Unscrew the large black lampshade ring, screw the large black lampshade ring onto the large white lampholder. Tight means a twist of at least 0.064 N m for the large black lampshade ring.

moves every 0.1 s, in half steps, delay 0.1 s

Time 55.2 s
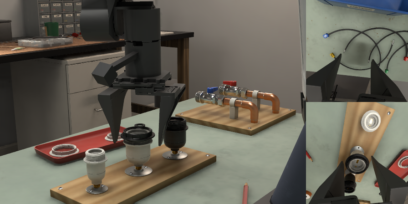C512 R492555417499600497401499514070 L406545354501600500435501424075

R500500500501370504500
R502502500501370504500
R502502498501368504500
R502502498501370504500
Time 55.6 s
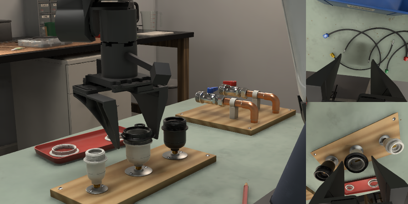C512 R492555417498600497427496432070 L406545354501600500435501424075

R502502498501368504500
R502502500502370502500
R502502498502370502500
R500502498502372502500
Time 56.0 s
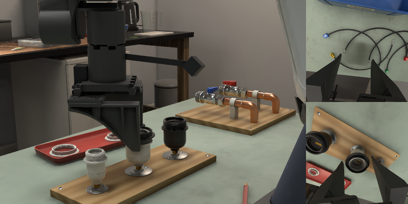C512 R493555417498600496508497400070 L406545354501600500435501424075

R504502499502372502500
R502498498501370504500
R500496500501370506500
R498496500501370508500
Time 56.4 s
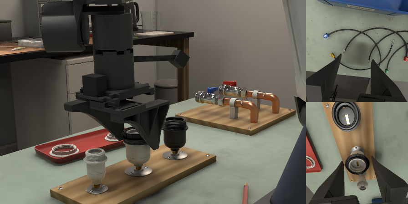C512 R493556417500600496582498443070 L406545354501600500435501424075

R496498499499370506500
R496498499501380506480
R497498495501418504500
R501498496500466502500
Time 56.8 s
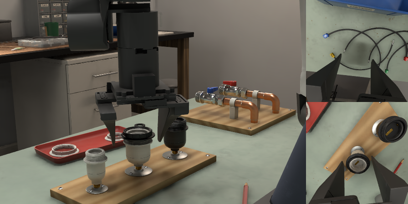C512 R493555418499600496596502528070 L406545354501600500435501424075

hold
R494498499499506504500
R494498499500548502496
R496500501498596500500
